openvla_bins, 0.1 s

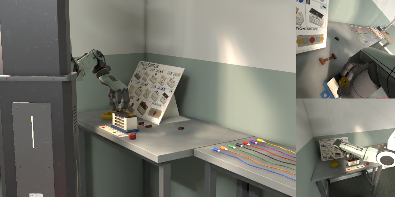R -140 44 2201, 1 98 19, 85 9 -52, 27, tips 19 33 149, 31 80 150, 8 79 150, -13 49 76. Base. Camera 545, 0 -98 -19

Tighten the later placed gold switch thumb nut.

128 128 128 128 111 125 68 128 127 128 128 129 128 128 128 128 128 128 129 128 128 128
